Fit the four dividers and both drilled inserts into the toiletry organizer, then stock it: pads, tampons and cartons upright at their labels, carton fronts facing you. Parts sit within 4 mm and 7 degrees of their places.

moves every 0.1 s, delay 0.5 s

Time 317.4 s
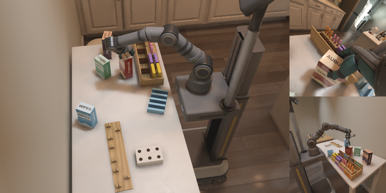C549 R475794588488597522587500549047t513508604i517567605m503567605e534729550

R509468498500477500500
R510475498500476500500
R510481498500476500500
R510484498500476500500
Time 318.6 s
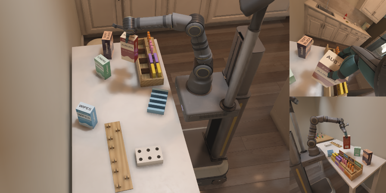C549 R482763586476597510540500592047t512507604i517567605m503567605e561712546

R508498498500476500500
R508498498500476500500
R508499498500476500500
R508499498500476500500
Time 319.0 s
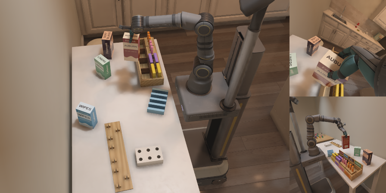C549 R485761585475597502510500599047t512507605i517567605m503567605e574710544

R508499498500476500500
R508499498500476500500
R508499498500476500500
R508499498500476500500
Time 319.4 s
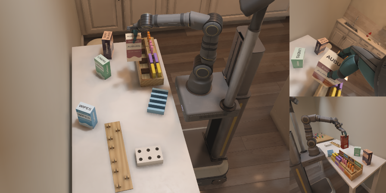C549 R488761584475597496483500599047t513507605i517567605m503567605e583710543

R508499498500476500500
R508500498500476500500
R508500498500476500500t500511499i501493500m500496500
R507500498500476500500
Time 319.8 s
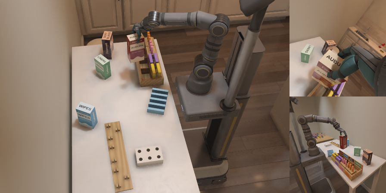C549 R491761583477597490460500592047t513507605i517567605m503567605e589710543

R507500498500476499500e509503511
R507500498500476499500
R508501498500475499500
R508501498500475500500
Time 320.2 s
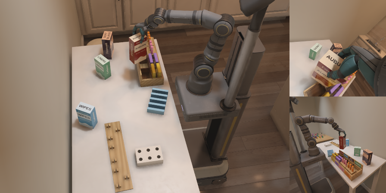C549 R494761582480597483434500575047t513507605i517567605m503567605e596711545

R508502498500475500500
R507502498500476500500
R507503497500476500500
R507504497500476500500
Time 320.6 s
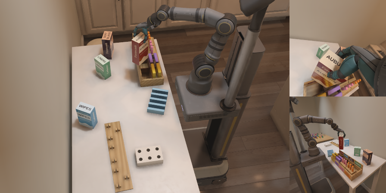C549 R497761581486597478416500555047t512507605i518567606m503567606e599713549

R507505497500476500500
R507506498500476499500
R507510497500476499500
R507515497501477499500
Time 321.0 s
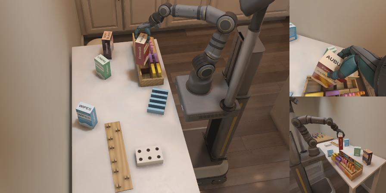C549 R500762580492597475404500529047t512507605i518567606m503567606e601714555

R505524497500482500500
R503532499500488500500
R501538499500494500500
R500538500
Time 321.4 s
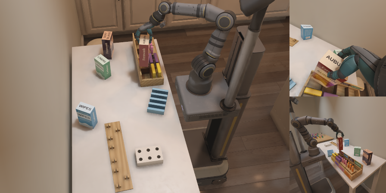C549 R503764579500597474400500502047t512507605i518567606m503567606e600715561

R500533500
R500525500
R499515500
hold
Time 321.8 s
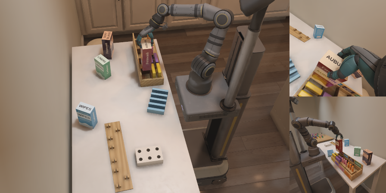C549 R504773578504597474401500485047t512507605i518567606m503567606e599716566

hold
hold
hold
R500500500
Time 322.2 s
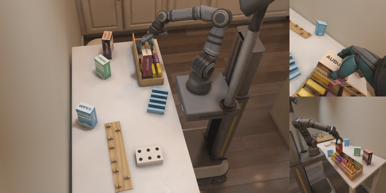C549 R505783578504597475401500485047t512507605i518567606m503567606e597717568

R500502500
R499504499
R499505499500501500500t502511499i499493499
R499506499
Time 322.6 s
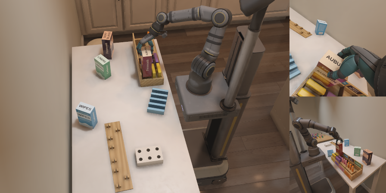C549 R504783578504597475401500485047t512507605i518567606m503567606e597717568

R499506500
R499507500
R499507500
R499507500
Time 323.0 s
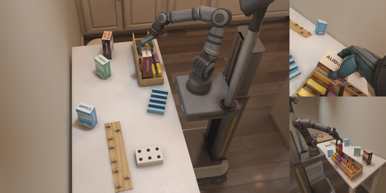C549 R505785578504597475401500485047t513507605i518567606m503567606e597717568

R500506500
R500506500
R500506500
R499506500
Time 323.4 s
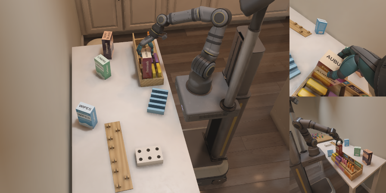C549 R504787578504597475401500486047t514507604i518567606m503567606e597717569

R499506500
R499506500t500511499m501496499
R500506500
R500506500
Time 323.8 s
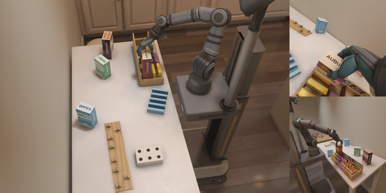C549 R505789578504597475401500486047t514507604i518567606m503567606e597717569

R500506501
R500506501500500501500
R499506500
R499507500
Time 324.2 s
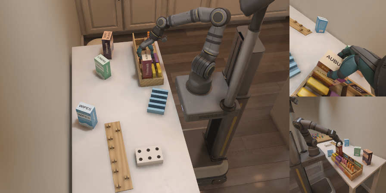C549 R505791578504597475401500486047t513507604i518566606m504567606e596717570

R499507500
R499507500
R500506500
R500506500
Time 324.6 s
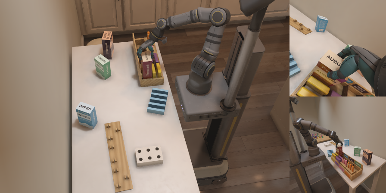C549 R505793578503597475401499486047t513507604i518566605m504567606e596718571

R499506500
R499506500
R499507500
R499506500
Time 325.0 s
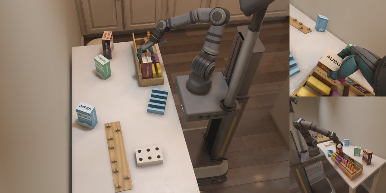C549 R505796578503597475401499486047t513507604i518566605m504567606e596718573

hold
hold
hold
hold
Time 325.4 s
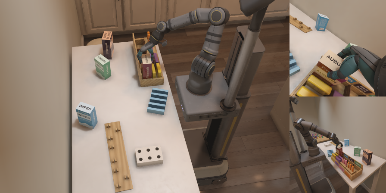C549 R505798578503597475401499486047t513507604i518566605m504567606e595719574

hold
R499501500
hold
hold
R499500500
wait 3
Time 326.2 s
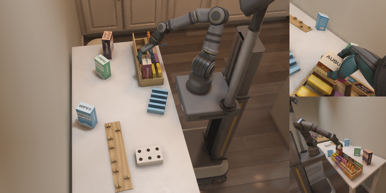C549 R505799578503597475401499486047t513507604i518566605m504567605e595719574

hold
hold
Rt499511500i500494499m500497499
Rt500505500i500497500m500499500
Rt500499500i500501500m500501500
hold
Rt500498500i500502500m500502500
Rt500498500i500502500m500502500
Rt500496500i500504500m500504500
Rt500494500i500509500m500509500
Rt500496500
Rt500499500
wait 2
R499491500t500497500i500504500m499504500
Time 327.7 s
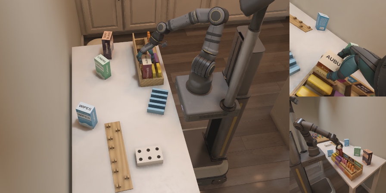C549 R505799578503597475401499486056t513502604i518570606m504571605e595719574

R499482500t500496500i500505500m499505500
R500474500
R500473500m500502500
R500477500
R499483500
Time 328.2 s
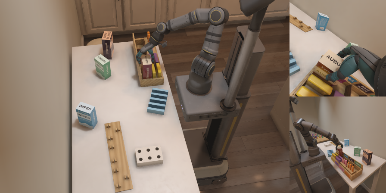C549 R505799578503597475401499486065t513500604i518577606m504578605e595719574

R499490500
R499495500
hold
hold
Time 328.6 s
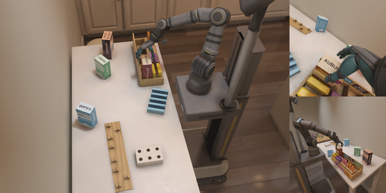C549 R505792578503597475401499486074t513496604i518582605m503582606e597718570

hold
R499499501
R496496503502500500500
R491488506506499501500
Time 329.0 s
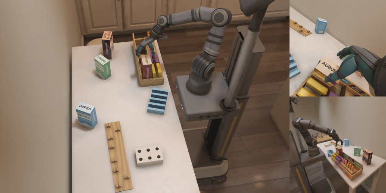C549 R505788578503597475401499486074t513496604i518582605m503582606e597717569

R483479510511498502500e488491485
R474468512516497504500e482487478
R465458511521495504500e474485471
R456450504525493505500e468485466
R447445494528490505500e461486462
R437446479529486505500e454489459
